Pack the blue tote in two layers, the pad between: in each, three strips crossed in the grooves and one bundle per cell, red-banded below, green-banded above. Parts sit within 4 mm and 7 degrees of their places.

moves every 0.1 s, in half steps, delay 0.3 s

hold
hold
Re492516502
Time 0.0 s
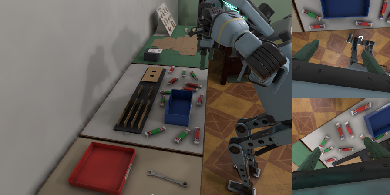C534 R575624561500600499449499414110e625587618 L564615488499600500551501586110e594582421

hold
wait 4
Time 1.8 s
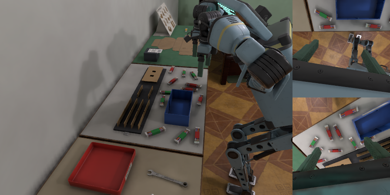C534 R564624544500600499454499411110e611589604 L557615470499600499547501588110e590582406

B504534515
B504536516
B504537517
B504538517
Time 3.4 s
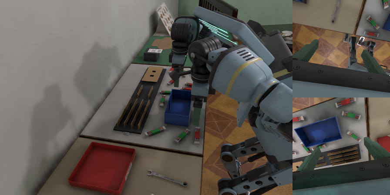C534 R529624467500600499472499404110e563589536 L536615393500600500529501596110e582582338

B504533515
B504532514
B504530513
B503528513
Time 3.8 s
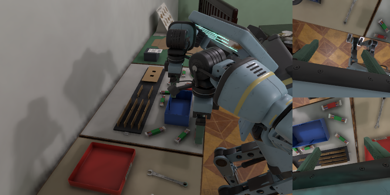C534 R523624447500600499477499403110e553589518 L534615374500600500524501597110e582582320

B503525512
B503523510
B503521509
B502518508
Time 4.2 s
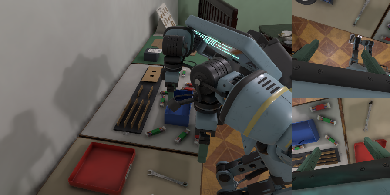C534 R518624431500600499481499402110e546589502 L532615358500600499520501598110e583582306

B502515507
B501512506
B501510505
B501507503
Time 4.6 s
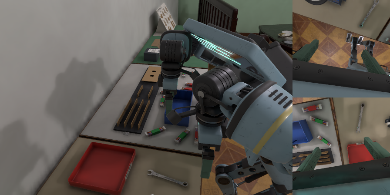C534 R515624419500600499483499401110e541589491 L531615347500600500517500598110e583582296

B501504502
hold
hold
hold
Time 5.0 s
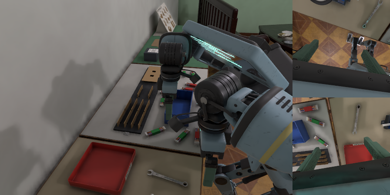C534 R515624414500600499485499401110e539589486 L531615342500600500516501599110e584582291

hold
hold
R494506510500506500460
R488514522500512500460
R479526540500522500460
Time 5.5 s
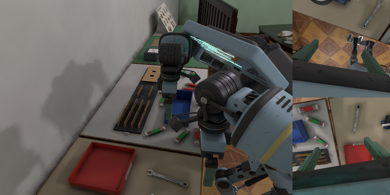C534 R514624414500600499485499401110e539589485 L532615343500600499516501599110e584582291

R471536554500530500460
R465542565500534500460
R465542569500538500467
R465544569500538500500
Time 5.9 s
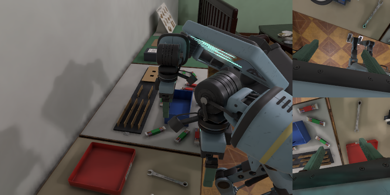C534 R512627419500600499476499403081e538591489 L532615342500600499516501599110e584582291

R463544569500538500500
R463544569502538500500
R463542569502538500500e509516546
R465544569500538500500e509516544
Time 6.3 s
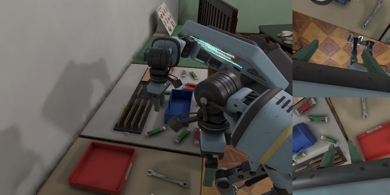C534 R504636433500600499451499413033e537596502 L532615342500600499516501599110e584582291

R463544571500538500500
R463544569500538500500
R463544569500538500500
R465544569500538500500
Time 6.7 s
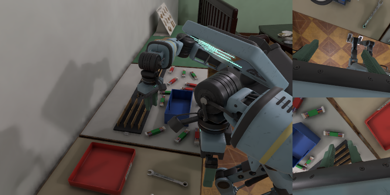C534 R496645448500600499428500431033e539600512 L532615342500600499516501599110e584582291

R465542567502536502500
R463544567502538502500
R463544569500538500500
R463544569500538500500
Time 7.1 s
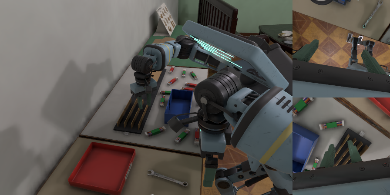C534 R488655463500600499411500454033e540606520 L532615342500600499516501599110e584582291

R463542569500538500500
R465542567500538500500
R465544569502538500500
R465542567502536500500e500516504
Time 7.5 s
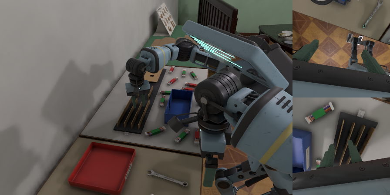C534 R480664478500600500402500481033e541611525 L532615342500600499516501599110e584582291

R467538559500532502500
R475528544500524502500
R484520530502516500500
R492508514
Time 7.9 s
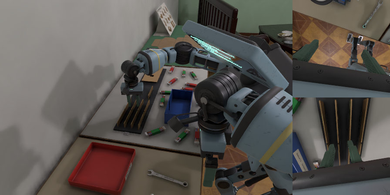C534 R473673491501600500400501506033e541616526 L532615342500600499516501599110e584582291

R498502504500502500500
hold
hold
R500506506500500500483
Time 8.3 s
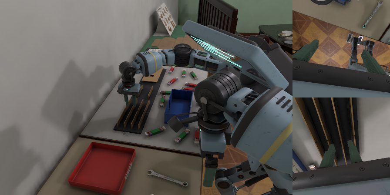C534 R469678499500600500402500522033e540619526 L532615342500600499516501599110e584582291

R498512512
R498524510
R498532502
R500530500
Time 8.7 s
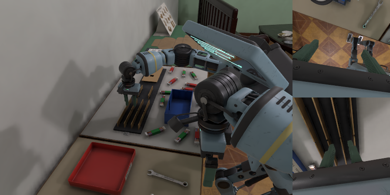C534 R469678500500600500402500522033e541619526 L532615342500600499516501599110e584582291

R502520500
R500508500
hold
hold
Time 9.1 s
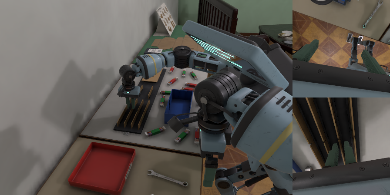C534 R468684501501600500403501522016e540622526 L532615342500600499516501599110e584582291

R500500500500500500484
hold
hold
hold
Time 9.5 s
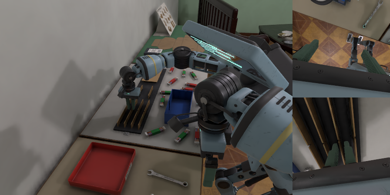C534 R468685501500600500403500522016e540623526 L532615342500600499516501599110e584582291

hold
hold
R498486500
R500468500
R504440500
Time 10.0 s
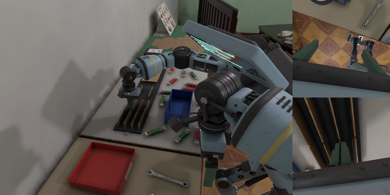C534 R468685501501600500403501523002e540623526 L532615342500600499516501599110e584582291

R516424502
R548434505
R584462507
R604482510e569478579
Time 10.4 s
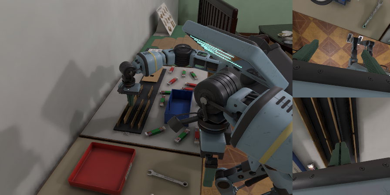C534 R469676501500600500402500522002e541620527 L531615342500600499516501599110e584582291

R610490508e571484573
R610494508e573494567
R610496508e573500561
R612496508e575500555
